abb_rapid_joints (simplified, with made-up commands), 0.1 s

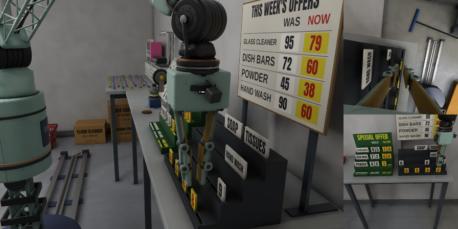R joints 52 53 77 1 51 -141, 610 -726 941, 0 2 -100, -100 1 0, 20. Torso joints 166. Camera 430 -1290 1245, 21 94 -26, 98 -22 0
MoveAbsJ [51.5,53.0,77.1,0.6,50.8,-141.4], v10, fine, tool0;
g_MoveTo 20.0;
Set_torso [165.7];

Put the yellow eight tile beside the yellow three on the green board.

MoveAbsJ [51.5,53.3,77.9,-0.1,48.7,-140.9], v100, fine, tool0;
